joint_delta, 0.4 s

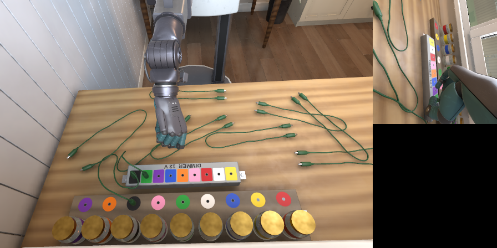R joints -2 83 80 5 -40 -56, 739 21 78, 31 -42 -85, 72 69 -8, 6, tips 17 29 104, 18 66 105, 6 36 87, -8 31 78, -18 32 70. Torso joints 609. Base. Camera 1004 143 582, -55 -11 -83, -13 99 -5

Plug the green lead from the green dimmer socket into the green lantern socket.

R546511507670341406499t500500501i500500500m500500500r500500499l500500500 B500500500
